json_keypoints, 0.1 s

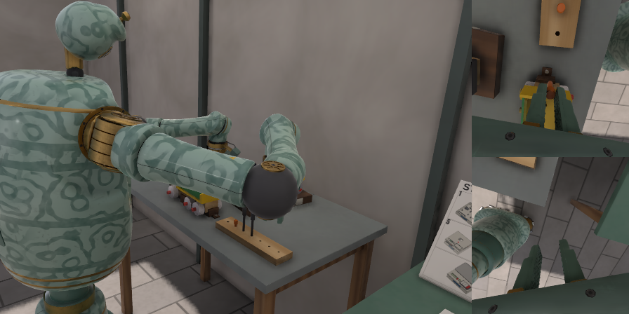R 400 -331 221, 0 0 -100, 50 -86 0, 26. L 538 86 138, 1 0 -100, -99 11 -1, 13. Base. Camera -242 -958 658, 60 73 -31, 78 -62 4
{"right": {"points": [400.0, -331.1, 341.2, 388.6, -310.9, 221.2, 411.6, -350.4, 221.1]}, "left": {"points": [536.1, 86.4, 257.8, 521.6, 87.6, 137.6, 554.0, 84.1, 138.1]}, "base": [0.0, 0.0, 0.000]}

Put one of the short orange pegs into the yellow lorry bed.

{"right": {"points": [399.9, -330.8, 341.3, 388.5, -310.7, 221.3, 411.5, -350.2, 221.2]}, "left": {"points": [539.6, 129.6, 272.3, 530.3, 130.6, 152.3, 550.5, 128.4, 152.4]}, "base": [-0.1, 0.0, 0.000]}
